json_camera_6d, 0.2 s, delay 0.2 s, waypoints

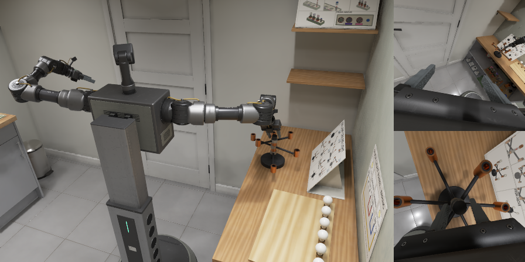R 471 30 1880, 39 67 64, 86 -2 -50, 49. L -674 -327 1975, 79 27 55, 48 30 -83, 110. Base. Camera 1186, -5 -86 -50
{"right": {"position": [0.471, 0.030, 1.880], "rotation": [0.322, -0.746, 0.584, 0.864, -0.020, -0.502], "gripper": 0.049}, "left": {"position": [-0.674, -0.327, 1.975], "rotation": [0.391, -0.915, -0.101, 0.479, 0.296, -0.826], "gripper": 0.110}, "base": [0.000, 0.000, 0.000]}

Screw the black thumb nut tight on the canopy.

{"right": {"position": [0.468, 0.033, 1.880], "rotation": [-0.272, -0.492, 0.827, 0.957, -0.226, 0.180], "gripper": 0.049}, "left": {"position": [-0.674, -0.327, 1.975], "rotation": [0.391, -0.915, -0.101, 0.479, 0.296, -0.827], "gripper": 0.110}, "base": [0.000, 0.000, 0.000]}
